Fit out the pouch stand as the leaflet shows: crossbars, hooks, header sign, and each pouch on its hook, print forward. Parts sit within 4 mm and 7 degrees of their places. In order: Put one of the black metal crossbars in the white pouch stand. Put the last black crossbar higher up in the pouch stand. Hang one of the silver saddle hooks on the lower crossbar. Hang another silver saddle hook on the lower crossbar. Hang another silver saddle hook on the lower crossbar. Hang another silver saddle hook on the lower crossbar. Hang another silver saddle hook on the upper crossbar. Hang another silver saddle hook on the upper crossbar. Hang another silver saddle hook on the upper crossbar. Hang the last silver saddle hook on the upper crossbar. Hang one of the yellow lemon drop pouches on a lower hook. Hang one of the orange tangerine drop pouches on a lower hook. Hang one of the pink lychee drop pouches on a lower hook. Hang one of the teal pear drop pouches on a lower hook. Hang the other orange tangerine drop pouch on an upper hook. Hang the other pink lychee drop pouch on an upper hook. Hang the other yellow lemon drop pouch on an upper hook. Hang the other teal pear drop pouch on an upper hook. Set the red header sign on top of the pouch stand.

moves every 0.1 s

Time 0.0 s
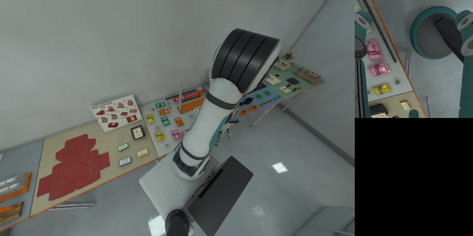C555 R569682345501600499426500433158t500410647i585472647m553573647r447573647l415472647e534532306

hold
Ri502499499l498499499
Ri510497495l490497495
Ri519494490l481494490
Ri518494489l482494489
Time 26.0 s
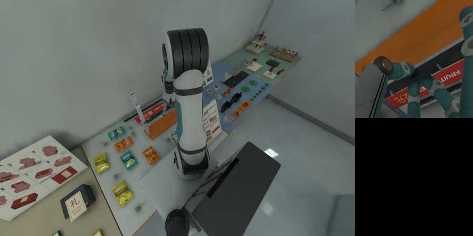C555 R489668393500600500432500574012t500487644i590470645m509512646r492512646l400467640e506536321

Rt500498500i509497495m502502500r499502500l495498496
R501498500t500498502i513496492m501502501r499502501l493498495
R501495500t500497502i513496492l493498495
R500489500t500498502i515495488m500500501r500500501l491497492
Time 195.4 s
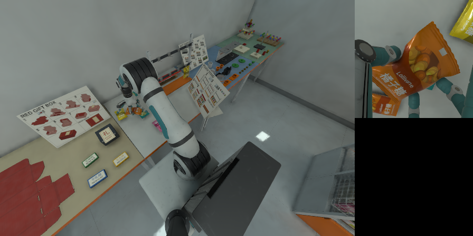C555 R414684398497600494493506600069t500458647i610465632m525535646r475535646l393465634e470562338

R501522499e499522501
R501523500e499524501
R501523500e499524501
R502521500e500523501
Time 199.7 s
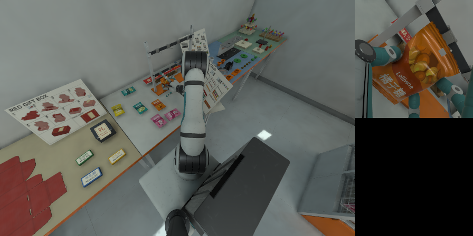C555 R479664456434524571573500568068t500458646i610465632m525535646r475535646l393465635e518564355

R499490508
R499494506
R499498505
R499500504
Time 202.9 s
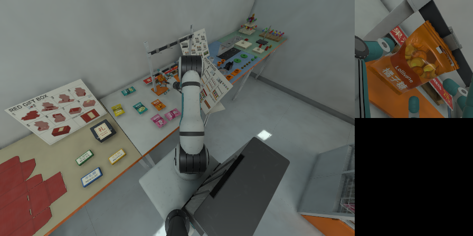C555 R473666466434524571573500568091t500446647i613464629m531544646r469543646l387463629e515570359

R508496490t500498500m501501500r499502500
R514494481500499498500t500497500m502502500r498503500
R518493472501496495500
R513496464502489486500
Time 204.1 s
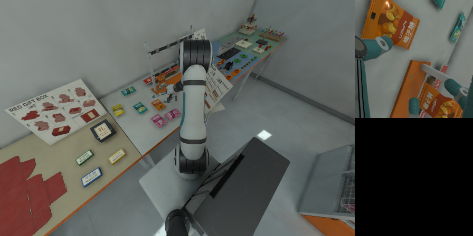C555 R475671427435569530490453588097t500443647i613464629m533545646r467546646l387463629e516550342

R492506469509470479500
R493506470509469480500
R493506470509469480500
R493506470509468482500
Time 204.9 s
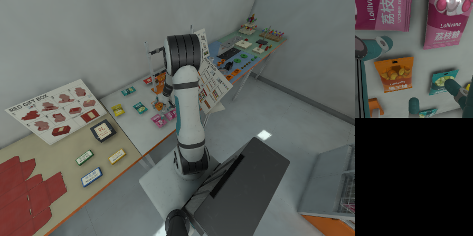C555 R470678400469595503406469515097t500443647i613464629m533545646r467546646l387463629e505543333

R494506472506466486500
R495506472505465487500
R495506472504465488500
R495505473504466488500
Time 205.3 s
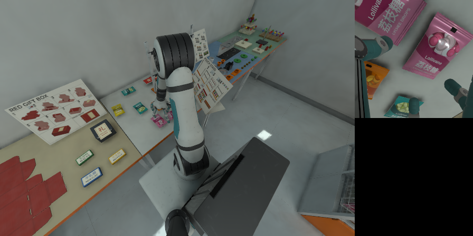C555 R468681390485599499406485469097t500443647i613464629m533545646r467546646l387463629e500541328

R495505474504467489500
R496504479503472491500
R498503485501480493500
R499502492500490496500
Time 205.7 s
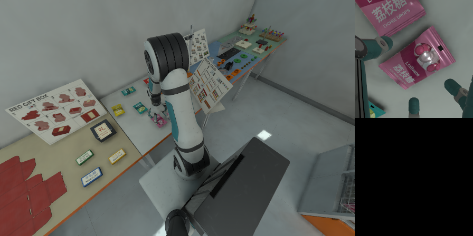C555 R467683381500600500427500432097t500443647i613464629m533545646r467546646l387463629e495540325

R500500497500497499500
R501499499
hold
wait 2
R501500500
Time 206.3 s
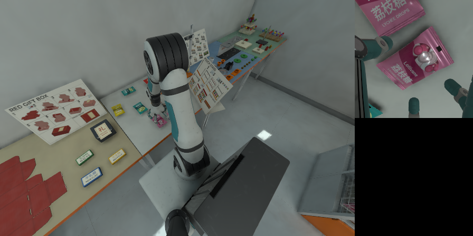C555 R467683380500600500427500431097t500443647i613464629m533545646r467546646l387463629e495540325

R502500500
hold
hold
hold
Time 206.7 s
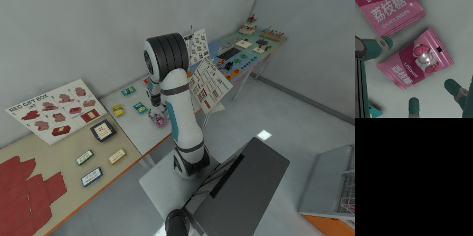C555 R467683380500600500427500431097t500443647i613464629m533545646r467546646l387463629e495540325

R498504498
R495509496
R493514496
R494517496
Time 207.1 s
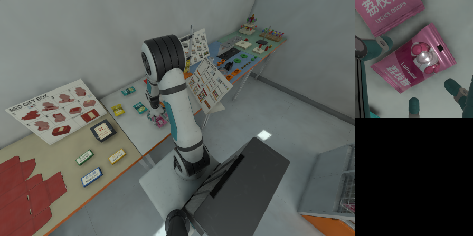C555 R465687379500600500427500431097t500443647i613464629m533545646r467546646l387463629e493542327

R497517497
R500514498
R501510499
R501506500t500502500m499499500r501498500
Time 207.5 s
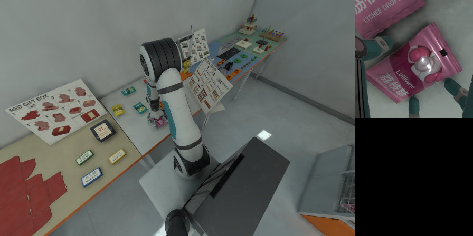C555 R464694378500600500427500431097t500443647i613464629m533545646r467546646l387463629e490545330

R501502500t500505500m497496500r503496500
Rt500509500m495493500r505493500
Rt500510500m493491500r506491500
Rt500502500i499500501m499499500r501499500
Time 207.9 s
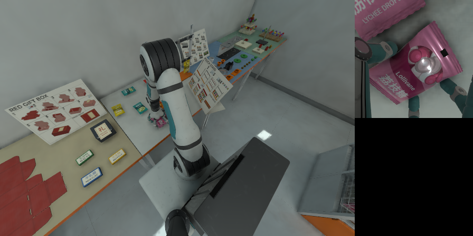C555 R464694379500600500427500431079t500453647i613464629m528539646r472539646l387463629e490545331

Rt500502499i497501503m499498500r501498500l503501503
Rt500503499i495501504m499498500r501498500l505501504
R500495500i495501504
R501488500500501500500i496501503
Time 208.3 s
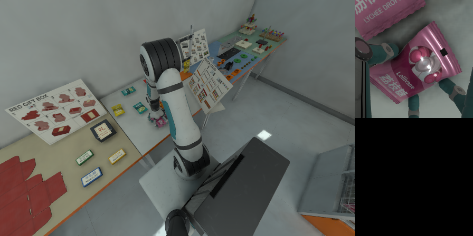C555 R464693379500600500427500431077t500454646i608465633m528538646r472538646l392465633e490545331

R502477502500503501500r501499500l502501502
R505469506500508502500i498501502m499499500r501499500l502501502
R510471517499518505500
R515479527498529507500t500502500
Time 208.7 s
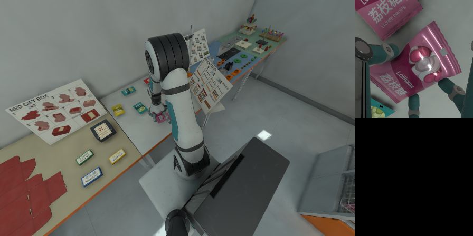C555 R467682384495600500415495447076t500454646i606466635m527537646r473537646l394465635e495540326

R518486533497534509500r501499500
R518489533497535509500m499499500
R519491533497534510500
R519493533498534510500m499498500r501498500
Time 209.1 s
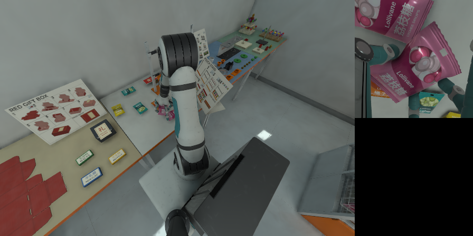C555 R474678398481598501402481496074t500456646i606466635m527537646r473537646l394465635e502541330

R520494533498534511500t500502500
R519494533497534512500
R520494534496533513500
R520494534496533513500t500502500m499498500r501499500
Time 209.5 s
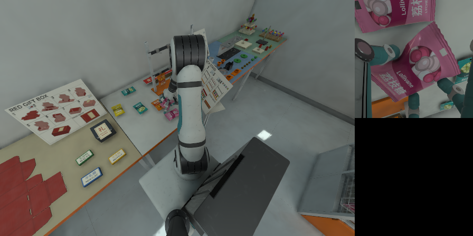C555 R481675413466594509418466545072t500457646i606466635m526536647r474536647l394465635e509544335

R521493534496533514500
R521494534496532515500
R521494535496532516500t500502500m499498500r501498500
R521494536496532516500
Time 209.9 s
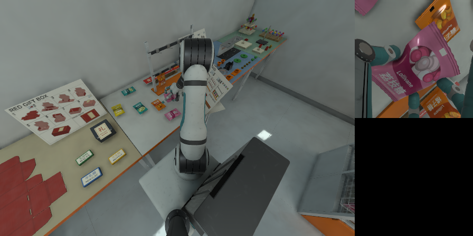C555 R490673429454586523458456579070t500458646i606466635m526535647r475535647l394465635e516548340

R522493536496531517500m498498500
R522493536497530519500t500502500
R523493537497529520500i501500499r501499500l499500499
R523493538497529521500i502499499
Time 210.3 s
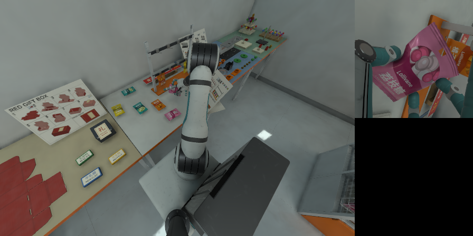C555 R499670446445573541509457590067t500459647i606466635m524534647r475534647l394465635e523553346

R523493538497528522500i502499498l498499498
R523493538498528523500i502499498l498499498
R524493539499527524500l498499498
R524493540500526525500i502499498
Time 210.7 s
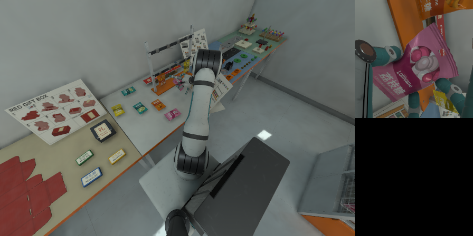C555 R509667464444555561557472577067t500459647i608465633m524534647r475534647l392465633e529561352

R523493542500525526500l498500499
R520494542501524525500
R514497538501519521500
R506499532502514515500i501500500
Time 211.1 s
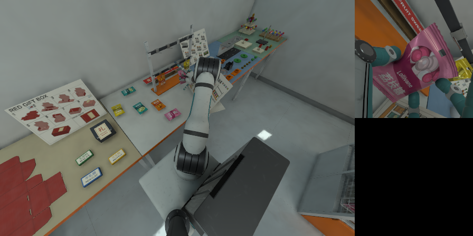C555 R517665482450537578583497555067t500459647i609464632m524534647r475534647l390464632e532572358

R499501522502507508500l500500499
R495502512l499499499
R496501504i501500499l499500499
hold
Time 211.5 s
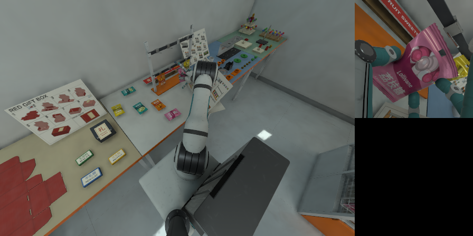C555 R516666487451534580585500552067t500459647i610464632m524534647r475534647l389464631e531577361

hold
hold
R499499499500501500500
R499496502
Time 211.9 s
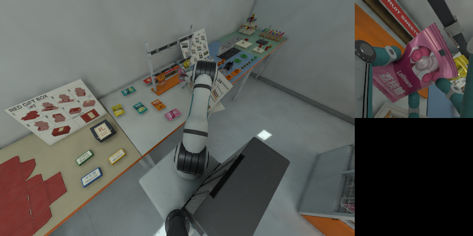C555 R516666487452534581586500551067t500459647i609465633m524534647r475534647l389465631e531577361

R498490507
R499487509
R499488508
R499491507
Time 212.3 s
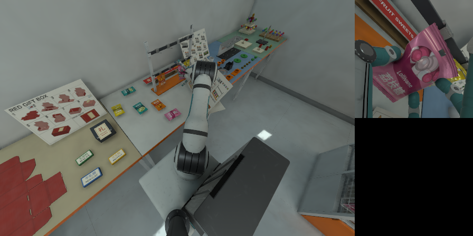C555 R516662491452534581586500551067t500459647i609465633m524534647r475534647l389465631e530577362

R499496506
R500500504
R500501504
R500500503
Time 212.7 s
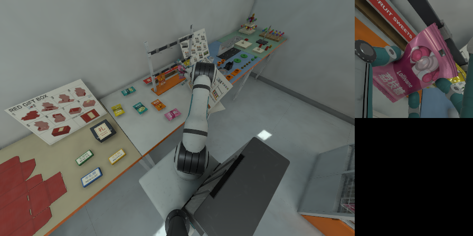C555 R515662494452534581586500551067t500459647i609465633m524534647r475534647l389465631e530579363

R500499503
R500499503
R500500503
R498500503
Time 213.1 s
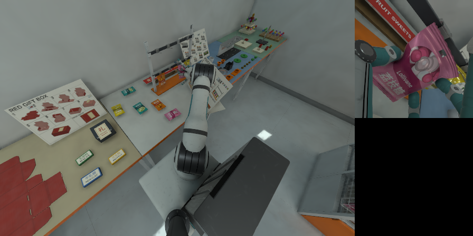C555 R515663496452534581586500551067t500459647i609465633m524534647r475534647l389465631e530581363

R496500503
R494500504
R493501505
R492501506
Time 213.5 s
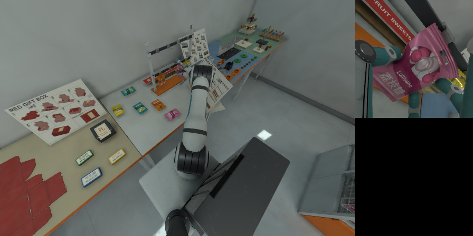C555 R513664498452534581586500551067t500459647i609465633m524534647r475534647l389465631e529584365

R492502507
R494501505
R497500501
hold
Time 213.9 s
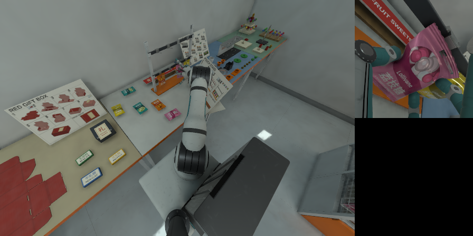C555 R511665500452534581586500551067t500459647i609465633m524534647r475534647l389465631e528586366

hold
hold
hold
R500498498
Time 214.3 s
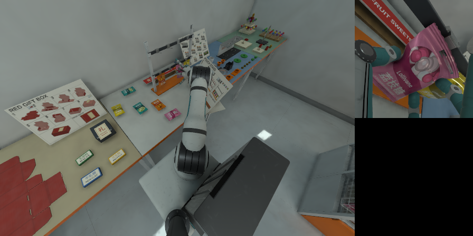C555 R511664500452534581586500551067t500459647i609465633m524534647r475534647l389465631e528586366

hold
hold
hold
R500500499
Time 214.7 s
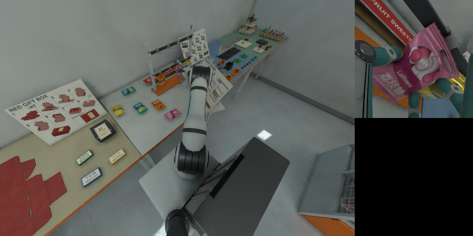C555 R511664500452534581586500551067t500459647i609465633m524534647r475534647l389465631e528586366

R500501499i503499497
Rt500498500m502502500r499502500l500499500
Rt500492500i504499496m505506500r495506500l499499499
Rt500488500m507509500r493509500l498499498
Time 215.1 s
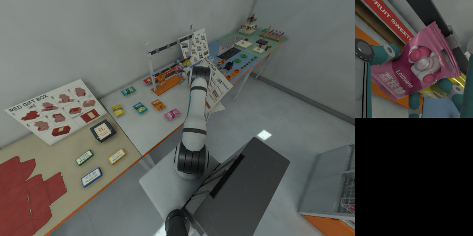C555 R511665500452534581586500551077t500453647i610464632m527537647r473537647l389464631e528586366

Rt500490500m506508500
Rt500495500
hold
Rr499501500
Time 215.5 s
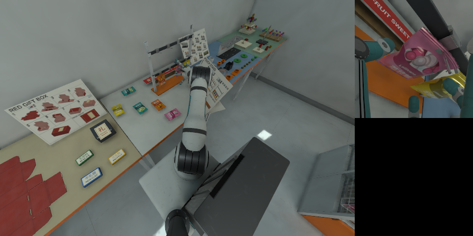C555 R511665500452534581586500551091t500446647i610465632m532544647r469543647l387463629e528586366

R500498498
R502497494
R505495488500500499500t500498500m501501500r499502500
R510491478500499498500t500497500m502502500r498503500
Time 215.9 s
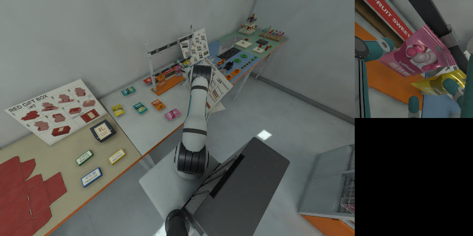C555 R512664497452535581586499551093t500445647i610465632m532544647r468544647l387463629e528584365

R510489467501495496500t500497500
R496495457503485489500m501502500
R479503452505475482500
R469508453506470479500
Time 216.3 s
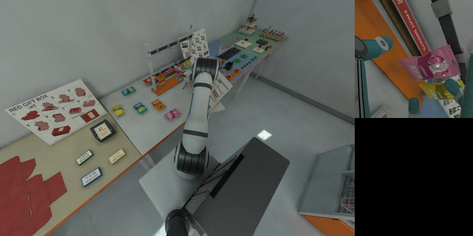C555 R508664479440541569569481570098t500443647i610465632m533546647r467546647l387463629e530573359

R466510456507469478500
R465510459508468478500
R464509461508467479500
R464508463509467480500
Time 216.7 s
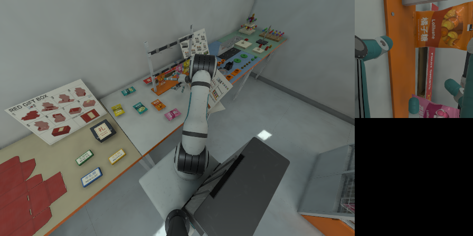C555 R495668463430553548528459587098t500443647i610465632m533546647r467546647l387463629e527568357

R463508464509467480500
R463507466509466480500
R462507466509466481500
R461507467508466482500
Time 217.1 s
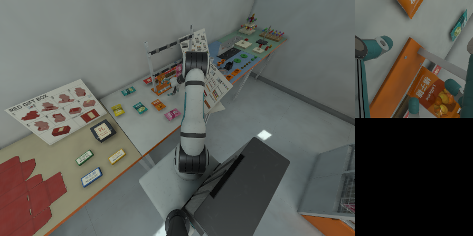C555 R477673446432571518465446577098t500443647i610465632m533546647r467546647l387463629e519565356

R460506468508466483500
R459506470508466483500
R458507471509466484500
R457506473509466484500
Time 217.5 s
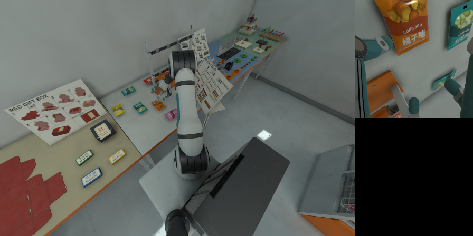C555 R460677433447585497421453540098t500443647i610465632m533546647r467546647l387463629e507563354

R457506474509466484500
R457505476510466485500
R458505478510466486500
R460505479510466486500
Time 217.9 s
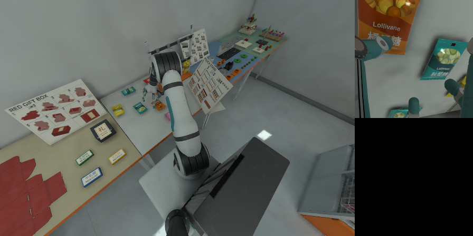C555 R443680423472595489405471489098t500443647i610465632m533546647r467546647l387463629e492563351

R461505479511466487500
R462505479511466487500
R464505480510467488500
R470504484508473490500
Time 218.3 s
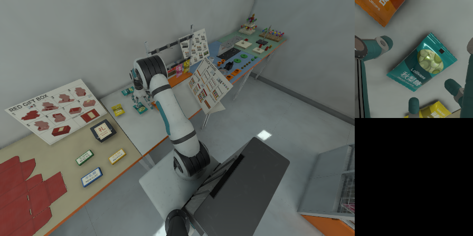C555 R427682415494600496420493441098t500443647i610465632m533546647r467546647l387463629e478565346

R479503489506480493500
R490501494503490496500
R498499498501497499500
hold
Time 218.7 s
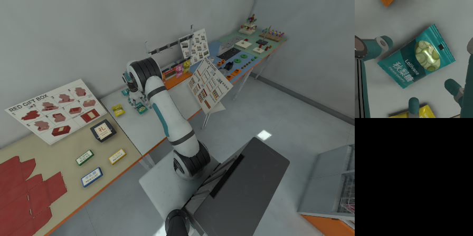C555 R423683414500600500428500430098t500443647i610465632m533546647r467546647l387463629e474566343

hold
hold
hold
R501500500
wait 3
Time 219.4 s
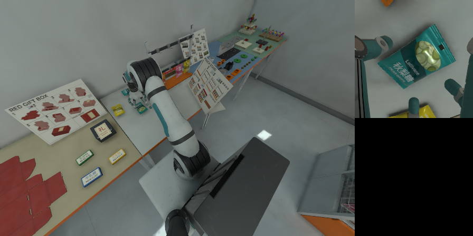C555 R423683414500600500428500431098t500443647i610465632m533546647r467546647l387463629e474566343

R500503497
R498509495500501500500
R496515493
R496519494
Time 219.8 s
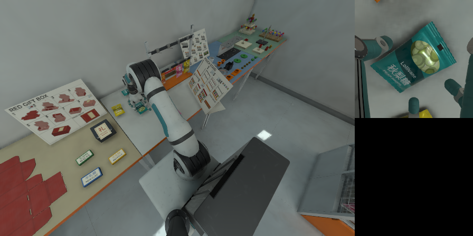C555 R422688412500600500428500431098t500443647i610465632m533546647r467546647l387463629e472567344

R498517496
R501514498
R502509499
R501506500t500502500i503499497m499499500r501499500
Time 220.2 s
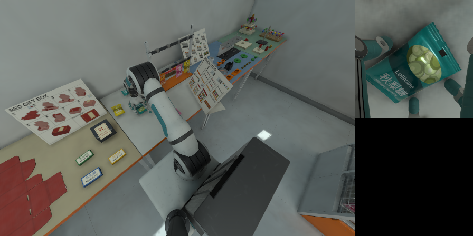C555 R422694411500600500428500431098t500443647i610465632m533546647r467546647l387463629e471570345

Rt500505500m497496500r503496500
Rt500508500m495493500r505493500
Rt500510500m494491500r506491500
Rt500502500m499499500r501499500
